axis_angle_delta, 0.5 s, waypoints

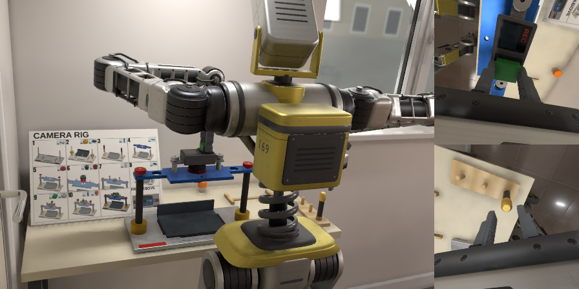R 282 -359 148, 0 0 -100, -87 -50 0, 36. L 336 65 288, 0 1 -100, 100 -1 0, 37. Base. Camera -772 477 668, 88 -36 -30, -35 -93 8

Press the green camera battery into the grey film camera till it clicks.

right position: 0.0 0.0 0.0
left position: 0.0 0.0 -0.4; rotation: -0.81 -0.55 0.20 0.2; gripper: 2.7
base: 0.0 0.0 0.0
